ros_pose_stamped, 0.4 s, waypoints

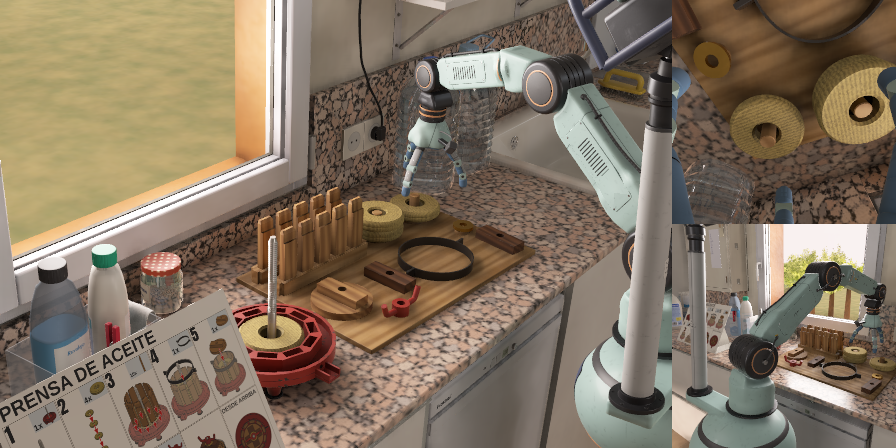R 609 -158 148, 2 1 -100, 82 57 2, 142, tips 0 -86 144, 74 43 144, -74 43 144. Base. Camera -508 1570 1060, 55 -70 -45, -77 -64 4
pose: {position: {x: 0.6095, y: -0.1584, z: 0.1483}, orientation: {x: 0.462, y: 0.887, z: 0.007, w: 0.007}}
gripper: {position: 0.1421}
thumb: {thumb_x: 0.0000, thumb_y: -0.0860, thumb_z: 0.1442}
index: {index_x: 0.0744, index_y: 0.0427, index_z: 0.1441}
middle: {middle_x: -0.0744, middle_y: 0.0427, middle_z: 0.1441}
base: {forward: 0.0000, left: 0.0000, turn_left: 0.000}

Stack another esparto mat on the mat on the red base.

pose: {position: {x: 0.6286, y: -0.2308, z: 0.1054}, orientation: {x: 0.468, y: 0.884, z: 0.000, w: 0.001}}
index: {index_x: 0.0745, index_y: 0.0426, index_z: 0.1441}
middle: {middle_x: -0.0745, middle_y: 0.0426, middle_z: 0.1440}
